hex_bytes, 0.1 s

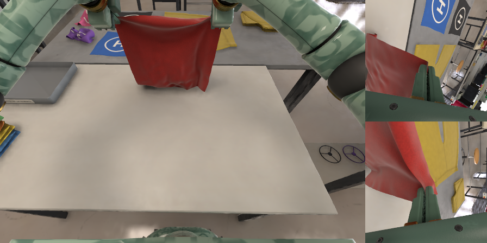R 99 206 547, -1 65 76, 0 -76 65, 2. L -208 208 544, -1 65 76, -2 -76 65, 2. Base. Head 0 54. Camera 515, 0 81 59, 100 0 0

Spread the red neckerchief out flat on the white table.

8037987BD82E801800FCA7FD7967B882F800800FC9800800800800800
